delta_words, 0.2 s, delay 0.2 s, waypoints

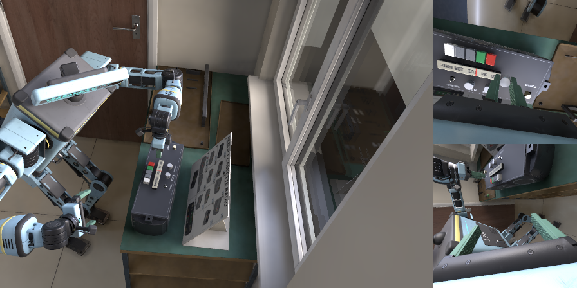R -301 1229 731, 26 52 81, 17 80 -57, 108. L -82 1293 1065, -1 100 0, 9 0 100, 21. Base. Camera 1461, 10 75 66, 99 -13 0

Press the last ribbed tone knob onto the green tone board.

R away 1 tipaway 0 L right 30 near 110 tipaway 0 close 8 B500500500
